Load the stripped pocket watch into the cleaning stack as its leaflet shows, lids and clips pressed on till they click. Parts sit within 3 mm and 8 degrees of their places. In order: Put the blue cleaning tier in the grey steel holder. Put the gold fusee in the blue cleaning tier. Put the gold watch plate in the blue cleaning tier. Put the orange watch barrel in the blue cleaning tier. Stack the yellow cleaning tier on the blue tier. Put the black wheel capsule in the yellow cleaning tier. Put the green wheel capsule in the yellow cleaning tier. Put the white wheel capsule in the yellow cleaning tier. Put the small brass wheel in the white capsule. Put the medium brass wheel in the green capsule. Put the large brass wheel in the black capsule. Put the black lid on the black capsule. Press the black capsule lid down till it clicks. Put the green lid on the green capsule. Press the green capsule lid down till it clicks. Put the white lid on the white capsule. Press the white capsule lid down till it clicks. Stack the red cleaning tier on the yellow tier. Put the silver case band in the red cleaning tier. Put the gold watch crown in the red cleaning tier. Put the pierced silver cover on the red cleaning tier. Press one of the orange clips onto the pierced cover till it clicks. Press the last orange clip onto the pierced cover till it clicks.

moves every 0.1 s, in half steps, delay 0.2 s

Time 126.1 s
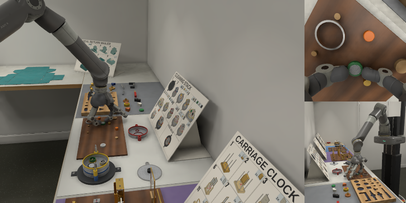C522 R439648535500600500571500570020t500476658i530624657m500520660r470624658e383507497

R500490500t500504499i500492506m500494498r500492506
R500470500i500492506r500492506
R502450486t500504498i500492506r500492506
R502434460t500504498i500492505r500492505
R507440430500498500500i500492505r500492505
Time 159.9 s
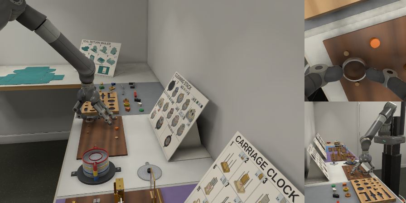C522 R423642536500600500599500486036t500468658i530615665m500528660r470615665e362502501

R532474397499484502500i500492505r500493504
R532478394499484502500i500492505r500494504e539456457
R534480392500484500500i500492505r500494504
R532480394500486500500
R532478394497486500500r500498501
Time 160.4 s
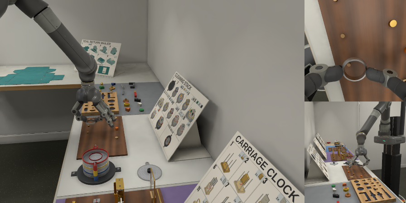C522 R431634509500600501600500501036t500468658i530603673m500528660r470605672e373487487

R532478394497484500500
R532480394499484502500
R532480394499486502500r500499500
R534480395498486499500
R534478395498486499500r500498501e528480448
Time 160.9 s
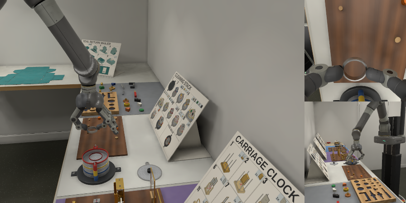C522 R440629479500600501599500516036t500468658i530599675m500528660r470602673e385478471

R532480394499486502500r500497501e530486449
R531490398499486502500e536492452
R529502407498486499500
R518522442498490499500r500496501
R505534478
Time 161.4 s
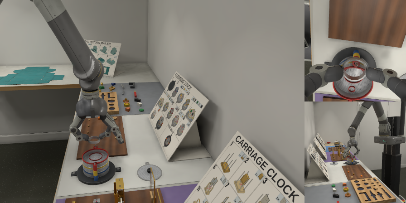C522 R449624450500600501595500530036t500468658i530599675m500528660r470598675e394474456

R500524497
hold
R500500500500500500500
hold
hold
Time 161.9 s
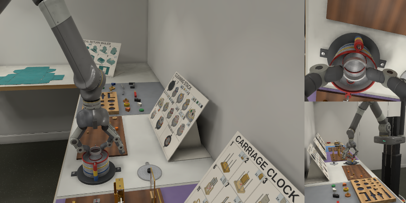C522 R450629445500600500594500533036t500468658i530599675m500528660r470594676e399476455

R497508500
R496514499
R498516499
R502514501
R500508500
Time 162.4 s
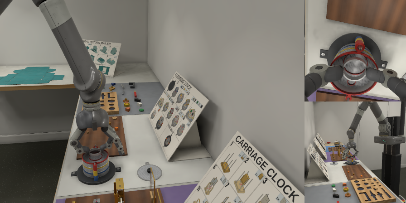C522 R450632445500600500594500533036t500468658i530599675m500528660r470594676e401478456

hold
hold
Rt500502500m500496499
Rt500499500m500499500
Rt500498500m500502500
Rt500497500m500503500
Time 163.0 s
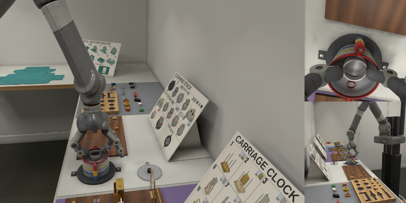C522 R450633445500600500594500533036t500468658i530599675m500528660r470594676e402478456

Rt500497500
Ri500502499m500503500r500502499
Rt500498500
Rt500498500m500502500
R500496500m500502500
R500486500t500498501m500502500
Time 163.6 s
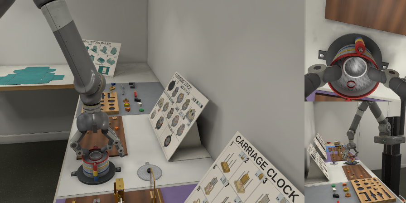C522 R450633445500600500594500533042t500466657i530600675m500531660r470596675e402478456

R500484500t500500501i500508495m500501500r500510495
Rt500501500i500514491r500519490
Ri500518487m500499500r500518490
Ri500514490r500517488
Rt500501500i500511491r500512491
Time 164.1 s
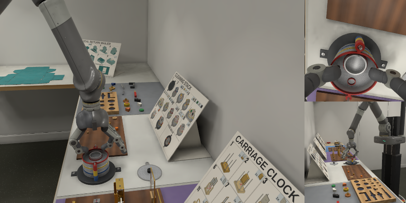C522 R450631445500600500594500533044t500465658i530612667m500532660r470611667e400477455

R499494507t500510500i500508493m500492500r500510492
R500482521500502500500t500513500m500488500
R500482547500504500500t500512500m500488500
R497496578500506500500t500499499i500501500m500499499
R496508601499506502500t500500499i500497503m500497498r500495504
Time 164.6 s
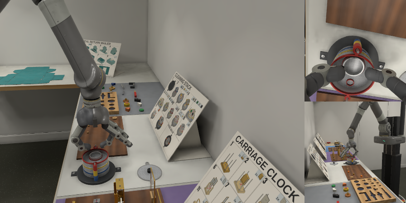C522 R450628450500600501595500531023t500475658i530624657m500522660r470624657e397476458

R498510608500508500500t500499500i500500501m500497500r500500499
R499512609500508500500t500503500m500496501r500501499e471530565
R496512610500508500500t500505500e471534565
R496512610501506498500t500502500m500499500r500501499e472532558
R496512610501506498500t500503499i500496503m500496498r500496504
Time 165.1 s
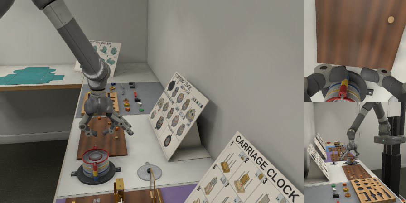C522 R449631480499600500597501524019t500476658i530624657m500518660r470625657e389483475

R498512608501508498500t500499500i500500499m500499500r500500501
R498512608501508498500t500501499i500498501m500497499r500498502
R496512610502508501500t500502500i500503498m500502501r500501499
R496512610502508501500r500501499
R498512608501506498500r500505496
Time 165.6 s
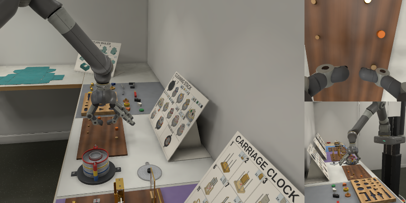C522 R448634510500600500599501517014t500478657i530623658m500516659r470621660e383495490

R497514602501506498500
R497520581503506500500r500502498
R498526548503504500500
R500522521
R502510507
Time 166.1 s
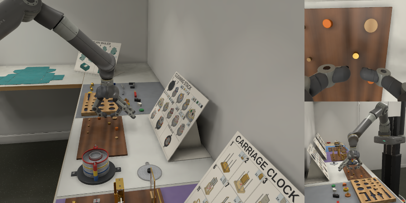C522 R448639534499600499599501511015t500480657i530625657m500518660r470624657e380508499

hold
hold
hold
hold
R498516499
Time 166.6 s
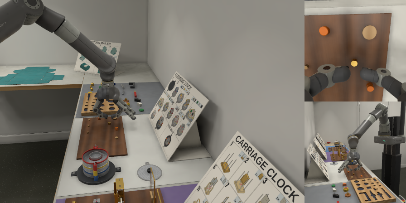C522 R448641535500600500599500511015t500480657i530625657m500518660r470624657e381509499

R500532497
R501536498
R502526501e499522510
R500512500e498512506
hold
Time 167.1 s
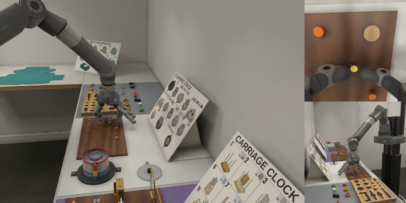C522 R448647535500600500599500511015t500480657i530625657m500518660r470624657e382513501

R500498500
hold
hold
hold
Rt500505500m500495500
hold
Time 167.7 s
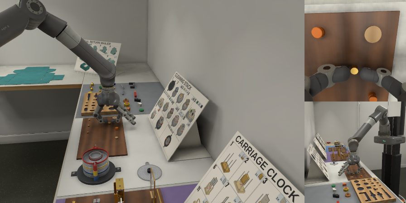C522 R448648535500600500599500511015t500480657i530625657m500518660r470624657e382513501

hold
Rt500504500m500495500
Rt500499500m500499500
Rt500500499i500498501m500496498r500498502
Rt500502498i500494505m500494497r500493506
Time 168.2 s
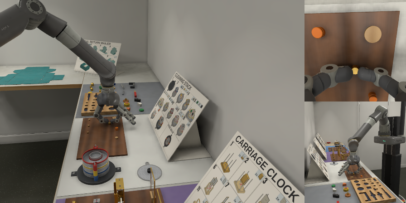C522 R448647535500600500599500511006t500484658i530625657m500514661r470624657e382513501

Ri500492506m500495497
R501492493t500504498i500492506m500495497r500492506
R501478483i500492506r500492506
R502466457i500492505r500492506
R503466422i500492505m500495498r500492505
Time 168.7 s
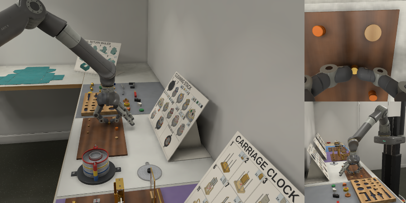C522 R448645533500600500599500511006t500483658i530615665m500513660r470615665e381511500

R507468396i500492505r500492505
R506468387i500492505r500492505
R505468386i500492505r500492505
R506470385497502500500t500504498i500492504m500494497r500493504
R506470385i500492504r500496502e513454453
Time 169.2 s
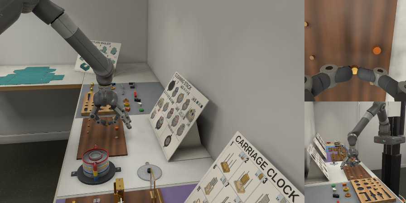C522 R449636506500600501599500511006t500483658i530603672m500513660r470603673e385494488

R506470385e514458452
R506470385i500496502r500498501e515460448
R507470386e518462445
R507470386499502502500e517464443
R505470386e515468445
